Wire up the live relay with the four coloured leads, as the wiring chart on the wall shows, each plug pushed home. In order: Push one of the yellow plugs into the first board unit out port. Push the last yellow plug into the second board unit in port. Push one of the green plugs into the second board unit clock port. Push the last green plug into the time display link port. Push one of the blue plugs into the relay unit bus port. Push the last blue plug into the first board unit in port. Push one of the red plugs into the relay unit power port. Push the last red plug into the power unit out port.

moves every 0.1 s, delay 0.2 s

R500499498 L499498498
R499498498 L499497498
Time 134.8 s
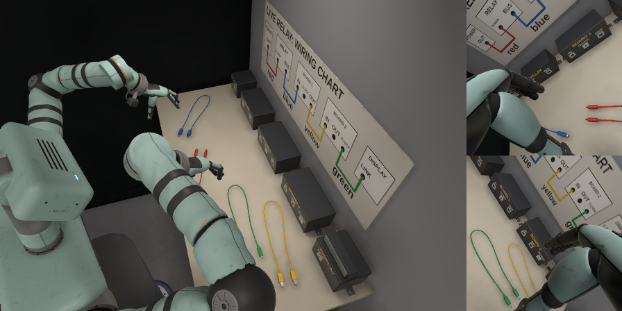C550 R474649353500600500583500556081t513490603i518589604m503590605e496609277 L438661433500600500417500444080t513510603i518411604m503410605e350641437

R499497498e500503501 Le504505502
Re500507501 Le505509502
Re500510501 L500498499e507512503
R500497499e500510501 Le508514503
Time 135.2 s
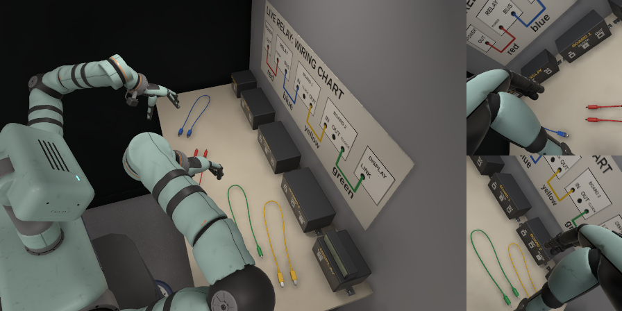C550 R474649353500600500583500556081t513490603i518589604m503590605e496609277 L438661433500600500417500444080t513510603i518411604m503410605e350641437

Re500511502 Le509515504
Re500513502 Le510516504
R499498498e500513502 Le511517504
R499499498e500512502 L499498498e511516505
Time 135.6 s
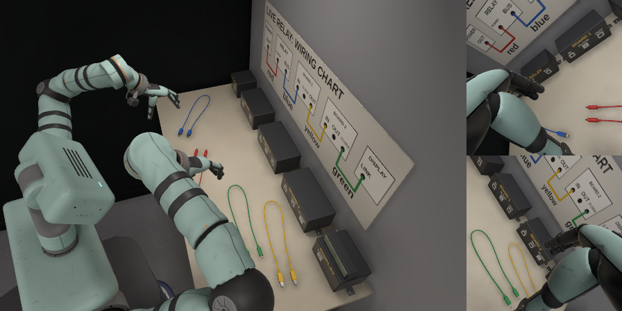C550 R474649353500600500583501556081t513490603i518589604m503590605e496614278 L438661433500600500417500444080t513510603i518411604m503410605e353647438

R500499498e500509502 L500499499e510513504
Re501507502 Le508509503
R499499498
hold
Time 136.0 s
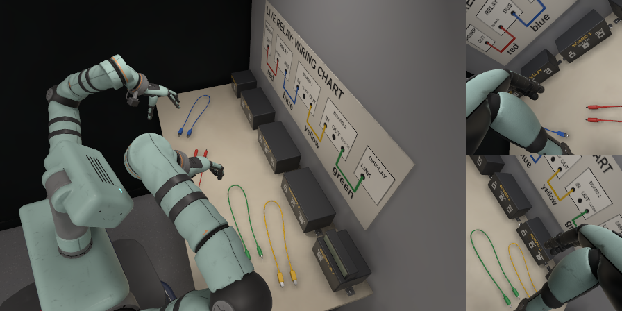C550 R474649353500600499583501556081t513490603i518589604m503590605e496619279 L438661433500600500417500444080t513510603i518411604m503410605e357653440

hold
hold
hold
B499499498
